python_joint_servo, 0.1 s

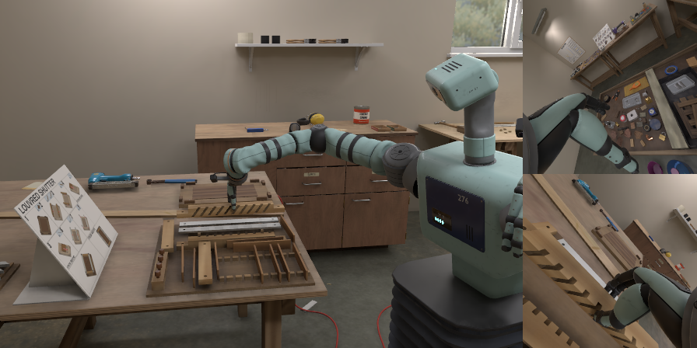R joints 71 89 -68 82 103 -116 151, 489 -586 930, 0 0 -100, -19 -98 0, 29, tips 13 18 104, 20 59 105, 5 59 105. L joints 151 117 -91 127 145 -131 104, 343 373 1200, -1 0 -100, -94 -34 1, 81, tips 13 10 103, 18 -89 104, 3 -90 105. Torso joints 201. Base. Camera 849 770 1441, -31 -91 -28, -95 32 0
right.servo_j([1.240, 1.545, -1.187, 1.434, 1.800, -2.026, 2.644])
right.gripper.move(0.029)
right.move_thumb(0.013, 0.018, 0.104)
right.move_index(0.020, 0.059, 0.105)
right.move_middle(0.005, 0.059, 0.105)
left.servo_j([2.642, 2.042, -1.595, 2.224, 2.535, -2.279, 1.822])
left.gripper.move(0.081)
left.move_thumb(0.013, 0.010, 0.103)
left.move_index(0.018, -0.089, 0.104)
left.move_middle(0.003, -0.090, 0.105)
torso.move(0.201)
base.move(0.000, 0.000, 0.000)

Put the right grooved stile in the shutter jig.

right.servo_j([1.239, 1.545, -1.186, 1.433, 1.799, -2.024, 2.642])
right.gripper.move(0.014)
right.move_thumb(0.014, 0.037, 0.099)
right.move_index(0.019, 0.048, 0.102)
right.move_middle(0.005, 0.050, 0.102)
left.servo_j([2.642, 2.041, -1.594, 2.225, 2.537, -2.281, 1.825])
base.move(0.000, -0.001, -0.001)
